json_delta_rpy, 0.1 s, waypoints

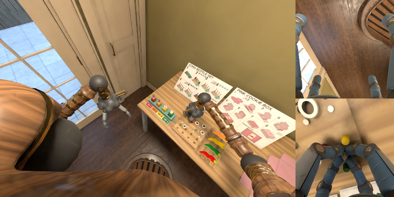R 610 -228 39, 0 0 -100, 99 -16 0, 13, tips 0 -17 178, 16 0 178, 0 16 178, -17 0 179. L 365 340 268, -1 0 -100, 0 -100 0, 195, tips 0 110 179, 110 0 179, 0 -110 179, -110 0 179. Base. Camera 103 22 935, 53 16 -83, 29 -96 0

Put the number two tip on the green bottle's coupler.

{"right": {"position": {"x": -0.8, "y": 0.1, "z": 11.2}, "rotation": {"roll": 0.1, "pitch": 0.0, "yaw": 0.3}, "grip": 0.00, "thumb": {"thumb_x": 0.0, "thumb_y": 4.3, "thumb_z": -2.4}, "index": {"index_x": -8.4, "index_y": 0.0, "index_z": -4.4}, "middle": {"middle_x": 0.1, "middle_y": -7.7, "middle_z": -4.1}, "ring": {"ring_x": 8.1, "ring_y": 0.3, "ring_z": -4.2}}, "left": {"position": {"x": 0.1, "y": 0.2, "z": -0.1}, "rotation": {"roll": 0.0, "pitch": -0.1, "yaw": 0.0}}, "base": {"forward": 0.2, "left": -0.2, "turn_left": 0.0}}
